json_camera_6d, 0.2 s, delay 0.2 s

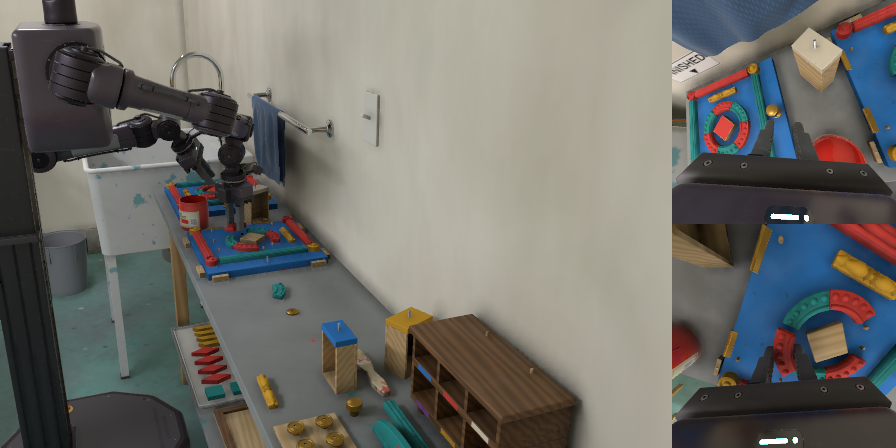R -284 2 1933, 0 94 34, 77 22 -59, 28. L -387 -142 2095, 47 67 58, 4 64 -77, 28. Base. Camera 719, 0 -94 -34
{"right": {"position": [-0.284, 0.002, 1.933], "rotation": [0.633, -0.263, 0.728, 0.774, 0.217, -0.594], "gripper": 0.028}, "left": {"position": [-0.387, -0.142, 2.095], "rotation": [0.883, -0.383, -0.270, 0.040, 0.636, -0.771], "gripper": 0.028}, "base": [0.000, 0.000, 0.000]}

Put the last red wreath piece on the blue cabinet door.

{"right": {"position": [-0.283, 0.010, 1.936], "rotation": [0.626, -0.264, 0.734, 0.780, 0.215, -0.588], "gripper": 0.000}, "left": {"position": [-0.387, -0.142, 2.095], "rotation": [0.883, -0.383, -0.270, 0.040, 0.636, -0.771], "gripper": 0.028}, "base": [0.000, 0.000, 0.000]}
